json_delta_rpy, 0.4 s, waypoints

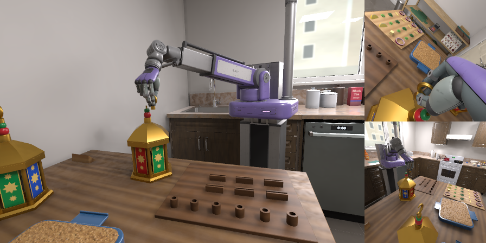R 733 -131 1142, 0 0 -100, 93 38 0, 4, tips 16 39 122, 23 60 122, 7 56 123, -8 29 64, -17 31 56. Base. Camera 1231 412 1200, -76 -62 -19, -62 78 -6

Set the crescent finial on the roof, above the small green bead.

{"arm": {"position": {"x": -2.3, "y": -41.5, "z": 28.2}, "rotation": {"roll": 0.2, "pitch": 0.0, "yaw": -8.7}, "grip": 0.00, "thumb": {"thumb_x": 0.7, "thumb_y": 10.2, "thumb_z": -4.0}, "index": {"index_x": -0.6, "index_y": -3.5, "index_z": -1.1}, "middle": {"middle_x": -0.6, "middle_y": -6.7, "middle_z": -3.0}, "ring": {"ring_x": -0.2, "ring_y": 0.0, "ring_z": -0.7}, "little": {"little_x": 0.9, "little_y": 0.0, "little_z": 0.8}}, "base": {"forward": 0.0, "left": 0.1, "turn_left": 0.0}}
